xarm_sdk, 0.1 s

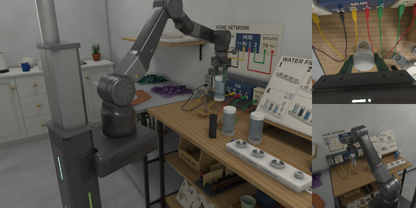R 688 -96 1010, 0 0 -100, -29 -96 0, 56. Base. Camera -503 -806 1344, 66 68 -33, 71 -71 -3
arm.set_servo_cartesian([687.6, -96.0, 1010.0, 179.8, 0.0, -16.8])
arm.set_gripper_position(429)
base.move(0.0, 0.0, 0.0)

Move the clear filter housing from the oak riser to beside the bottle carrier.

arm.set_servo_cartesian([688.7, -96.6, 983.2, 179.9, -0.1, -16.8])
arm.set_gripper_position(383)
